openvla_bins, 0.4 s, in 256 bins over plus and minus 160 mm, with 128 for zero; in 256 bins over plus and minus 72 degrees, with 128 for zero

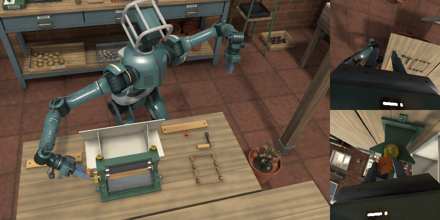R -360 293 1366, 84 44 33, -23 -28 93, 41. L 364 -235 1702, -5 68 73, 25 72 -65, 38. Base. Camera 1372, 5 -69 -73

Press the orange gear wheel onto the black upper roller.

130 128 129 130 128 128 73 128 128 128 128 128 128 88 128 128 128
